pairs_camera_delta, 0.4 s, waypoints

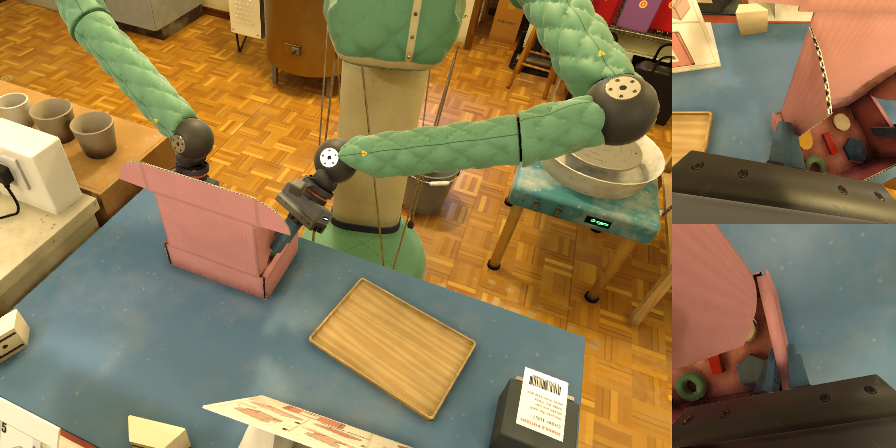R -333 0 1162, -15 86 49, -93 -30 23, 12. L -118 44 1021, -57 81 15, -66 -56 50, 0. Camera 888, 5 -71 -71

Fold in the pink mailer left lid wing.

R: position x=-2 y=+10 z=+10 rotation rx=+0.1 ry=+0.0 rz=-0.1 grip=-12 | L: position x=-50 y=+1 z=-4 rotation rx=+1.0 ry=-16.1 rz=-16.4 grip=+1
